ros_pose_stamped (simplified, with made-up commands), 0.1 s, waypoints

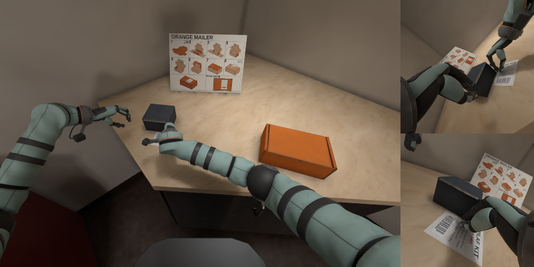R 554 155 22, 29 36 -89, 96 -14 26, 0, tips 12 35 104, 17 43 105, 5 43 105. L 542 295 111, 28 -32 -90, -60 68 -43, 19, tips 13 -24 104, 18 -55 105, 3 -55 105. Base. Head 0 45. Camera 110 4 532, 66 0 -75, 0 -100 0
right_pose: {position: {x: 0.5538, y: 0.1553, z: 0.0224}, orientation: {x: -0.719, y: -0.653, z: -0.236, w: 0.037}}
right_gripper: {position: 0.0000}
right_thumb: {thumb_x: 0.0122, thumb_y: 0.0355, thumb_z: 0.1040}
right_index: {index_x: 0.0165, index_y: 0.0431, index_z: 0.1053}
right_middle: {middle_x: 0.0045, middle_y: 0.0433, middle_z: 0.1048}
left_pose: {position: {x: 0.5419, y: 0.2953, z: 0.1115}, orientation: {x: -0.346, y: 0.912, z: -0.206, w: 0.074}}
left_gripper: {position: 0.0185}
left_thumb: {thumb_x: 0.0130, thumb_y: -0.0238, thumb_z: 0.1045}
left_index: {index_x: 0.0179, index_y: -0.0550, index_z: 0.1055}
left_middle: {middle_x: 0.0032, middle_y: -0.0549, middle_z: 0.1052}
base: {forward: 0.0000, left: 0.0000, turn_left: 0.000}
head: {pan: 0.001, tilt: 0.780}

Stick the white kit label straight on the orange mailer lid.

right_pose: {position: {x: 0.5520, y: 0.1546, z: 0.0284}, orientation: {x: -0.719, y: -0.653, z: -0.237, w: 0.038}}
right_thumb: {thumb_x: 0.0159, thumb_y: 0.0578, thumb_z: 0.0932}
right_index: {index_x: 0.0164, index_y: 0.0266, index_z: 0.0972}
right_middle: {middle_x: 0.0043, middle_y: 0.0362, middle_z: 0.1009}
left_pose: {position: {x: 0.5403, y: 0.2946, z: 0.1124}, orientation: {x: -0.350, y: 0.910, z: -0.208, w: 0.079}}
left_gripper: {position: 0.0178}
left_thumb: {thumb_x: 0.0130, thumb_y: -0.0231, thumb_z: 0.1044}
left_index: {index_x: 0.0178, index_y: -0.0550, index_z: 0.1055}
left_middle: {middle_x: 0.0042, middle_y: -0.0541, middle_z: 0.1054}
base: {forward: -0.0001, left: -0.0001, turn_left: 0.000}
head: {pan: -0.005, tilt: 0.779}
